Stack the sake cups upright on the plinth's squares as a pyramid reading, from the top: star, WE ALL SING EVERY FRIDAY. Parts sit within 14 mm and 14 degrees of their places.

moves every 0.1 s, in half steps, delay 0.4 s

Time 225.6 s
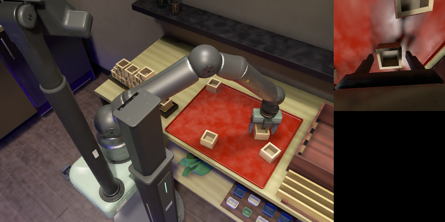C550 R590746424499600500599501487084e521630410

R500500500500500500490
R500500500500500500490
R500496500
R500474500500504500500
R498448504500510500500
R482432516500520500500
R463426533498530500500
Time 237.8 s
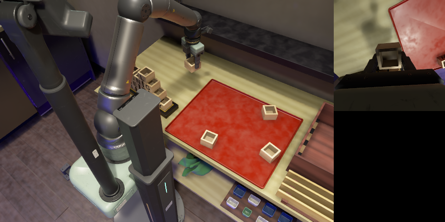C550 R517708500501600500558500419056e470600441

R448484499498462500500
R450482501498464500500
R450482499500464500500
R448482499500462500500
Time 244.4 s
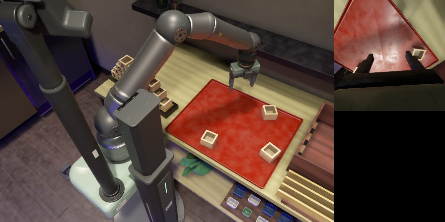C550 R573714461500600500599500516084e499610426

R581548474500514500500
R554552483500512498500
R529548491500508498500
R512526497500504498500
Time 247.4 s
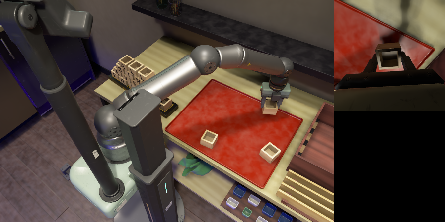C550 R602734452501600500598499481056e523643427

R413472526500536502500
R411474526500538500500
R409474525500536500500
R411474526500536502500
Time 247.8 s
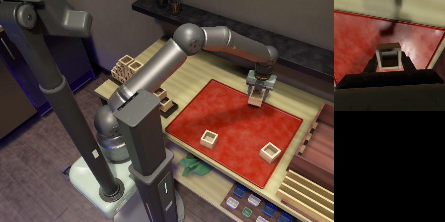C550 R585724457501600500589500455056e511625431

R411476526500536502500
R411476526500536502500
R411476526500536502500
R413476526500538500500
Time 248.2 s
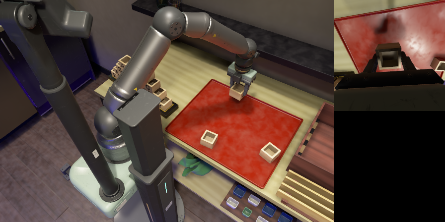C550 R565718463501600500573500431056e496612434

R411476526498538500500
R411474526500536502500
R411476528500536502500
R411476526500536500500e446474481
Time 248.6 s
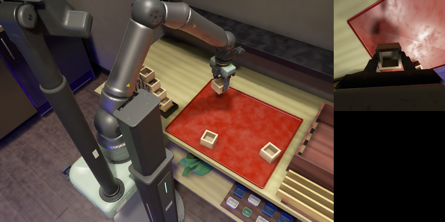C550 R545713468500600501550500414056e481602436

R411476526500536500500e448476475
R411474526500538502500e450480475
R411476526500538502500e454482475
R413476526500536500500
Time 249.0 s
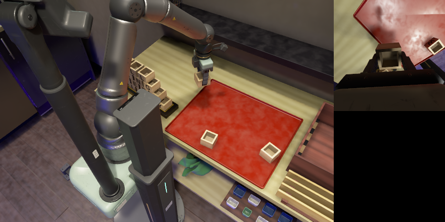C550 R525707474500600500524500403056e466596434

R411476526500536500500
R411476526500536502500
R411476526500538502500
R411476526500538500500
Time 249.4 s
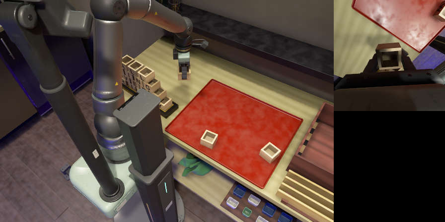C550 R505702480500600500495500400056e455591428

R411476526500536500500
R411478526500536500500
R413482528500538500500
R415488526500536502500
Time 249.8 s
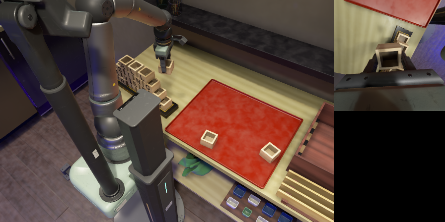C550 R485696486500600500467500406056e447588422

R430500519500530502500
R450512515500522500500
R473510507500512500500
hold
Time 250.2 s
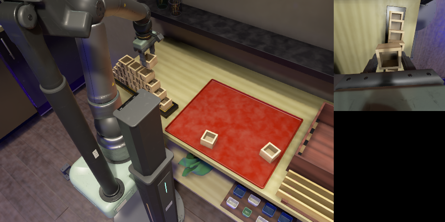C550 R466692492501600500442500418056e442586418

R500500500
hold
hold
hold
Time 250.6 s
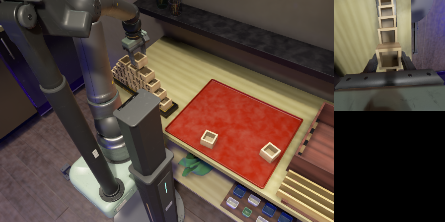C550 R456693494500600500431500427056e439587420

R502518498
R502536498
R502534500
R500520500
R500510498
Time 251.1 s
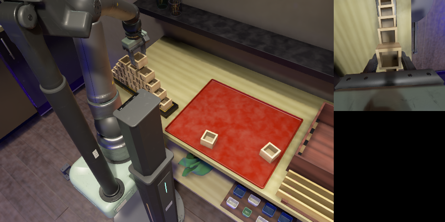C550 R456693494500600500431500427056e439587420

R500504500500500500518
R500502500
hold
R500500500
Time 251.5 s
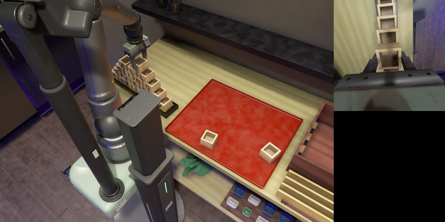C550 R457700494500600500432500427056e439588423

hold
hold
R500474500
R504448496
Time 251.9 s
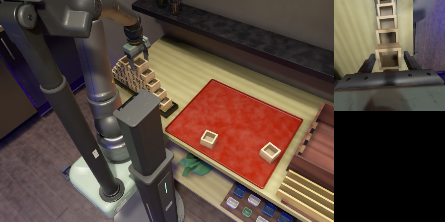C550 R457700494500600500432500427074e439588424

R523446474502500502500
R545462454502498502500
R562488438504496504500
R569514432504494504510
R571528429502494504500
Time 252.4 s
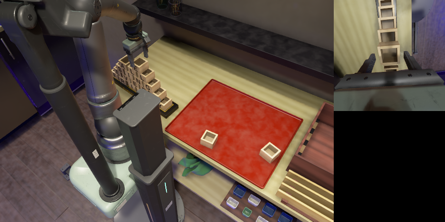C550 R458693493500600500432500427074e439587420

R569534428502496504500
R569536430504496504500
R569536430504494502500
R569536430504494502500
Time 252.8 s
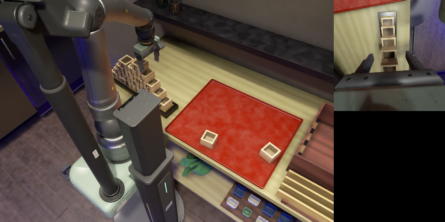C550 R472692479497600503434500425084e443584408

R567536432504494504500
R569536430502494504500
R569536430502494502500
R569536430502496502500
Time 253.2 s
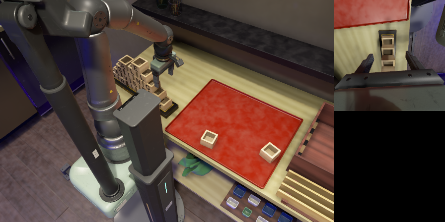C550 R487700463494600505437500422084e446584406

R569536430504496504500e550516543
R569536430504494504500e560520540
R567536430502494504500e567524537
R567538432502494504500
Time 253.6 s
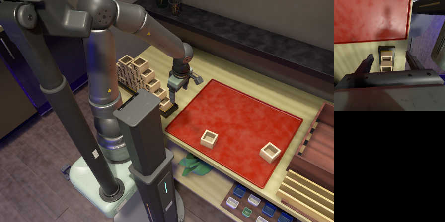C550 R502708448490599507440500420084e451586412

R569540432504494502500
R565542434504494502500
R558544439502494504500
R545544454
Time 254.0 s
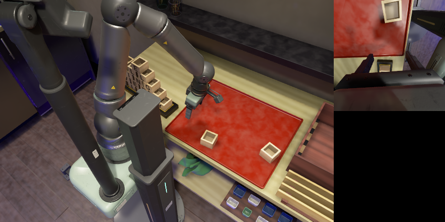C550 R517717432486599509443499418084e464590421

R529538471502498502500
R513522485
hold
hold
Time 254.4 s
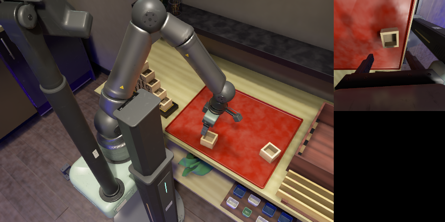C550 R531726418482598511447500415084e483599426

hold
R493534505498498498500
R487568509
R489568509
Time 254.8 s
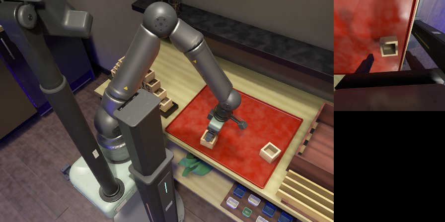C550 R534730415481598511448500415084e490603426

R491550505
R492532503
R496518502
hold
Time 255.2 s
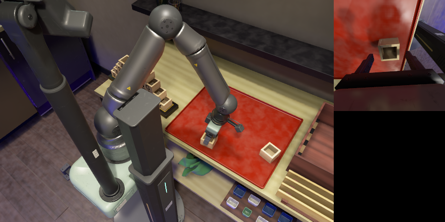C550 R532740417482598510448500414084e494606428

hold
R500500500500498500460
R500500500500498500460
R500500500500500500460
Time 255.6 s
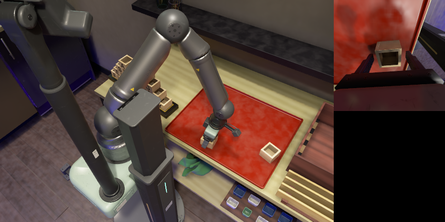C550 R531746417482598510448500414084e498611429

R500500500500500500460
R500500500500500500490
R500500500500500500490
R500496500500500500490
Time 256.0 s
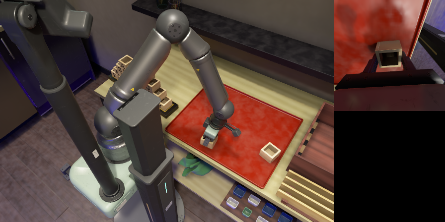C550 R531746417482598510449500414056e499611429

R500474500500492500500
R500452500500484500500
R493440505500474500500
R487438511500466500500
R476442522500464500500
R467450531498464500500
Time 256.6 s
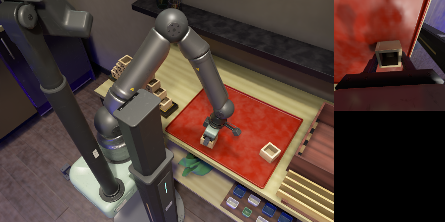C550 R531744417482598510451500413056e497609429

R460456536498462500500
R458460538500462502500
R460464540500464502500
R458466542500464500500
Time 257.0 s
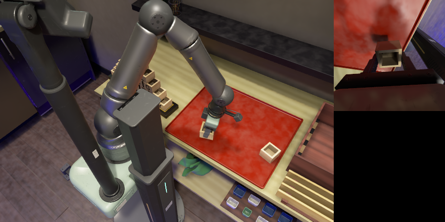C550 R528730420481598506473500404056e485601427

R456466542500462500500
R458468542500462500500
R458470544500464502500
R456470542500464502500
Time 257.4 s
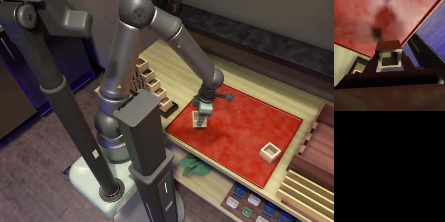C550 R519721428480598499502499400056e473594426

R456468542502464500500
R458468544502464500500
R458470544500462500500
R458470544500462500500
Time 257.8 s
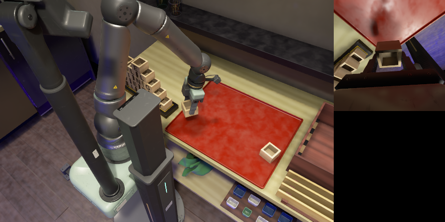C550 R509714438481598493530499405056e462590422

R456468542500464502500
R458470542500464502500
R458470544500464500500
R458470544500464500500
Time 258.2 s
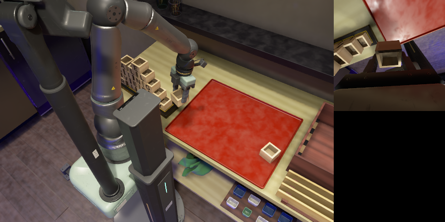C550 R500707448484598488556500417056e455587417

R458470544500462500500
R458470544500462500500
R458468544500464502500
R460468544500464502500
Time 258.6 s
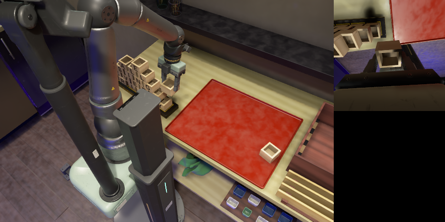C550 R490700457488598484577499437056e450586414

R460470544500464500500
R458470544500464500500
R458470544500462500500
R458470544500462500500
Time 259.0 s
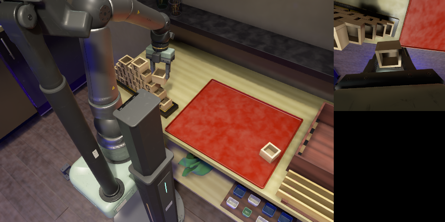C550 R480693467492598481592500461056e447585413

R458470544500464500500
R458470544500464500500
R458470544502464502500
R457472546502462502500
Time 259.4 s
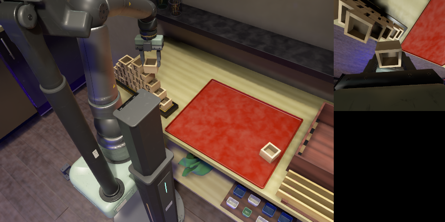C550 R471686477498598479599499489056e445585414

R457476548500462500500
R455480548500464500500
R453488548500464500500
R455502548500464500500e497510536
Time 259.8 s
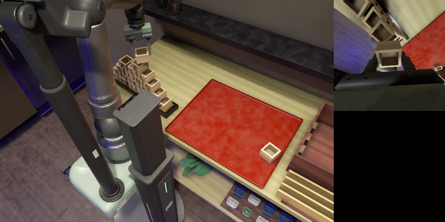C550 R461679487504598480598500518056e443586417

R462522544500464500500
R470540535500464500500
R480550522502466500500
R491550511502472500500
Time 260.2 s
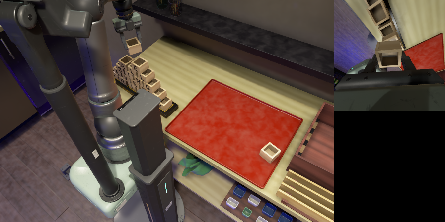C550 R451675498509598482589500545056e440587423

R498530502500484500500
hold
R500500500
hold
